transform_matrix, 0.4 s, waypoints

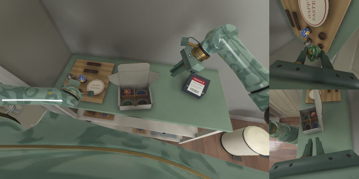R 469 -69 229, -16 50 -85, 95 32 1, 12. L 321 429 113, 47 56 -68, -86 12 -50, 42. Base. Head 15 60. Camera 91 17 665, 48 13 -87, 26 -97 0
right matrix: -0.280 0.946 -0.162 0.469 0.806 0.323 0.497 -0.069 0.522 0.009 -0.853 0.229; gripper: 0.012
left matrix: 0.197 -0.860 0.471 0.321 -0.820 0.119 0.559 0.429 -0.537 -0.496 -0.682 0.113; gripper: 0.042
base: 0.000 0.000 0.000
head: 0.260 1.048

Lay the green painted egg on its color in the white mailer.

right matrix: -0.280 0.946 -0.161 0.469 0.806 0.323 0.497 -0.069 0.522 0.009 -0.853 0.229
left matrix: 0.616 -0.644 0.453 0.311 -0.787 -0.485 0.381 0.336 -0.026 -0.591 -0.806 0.115; gripper: 0.040
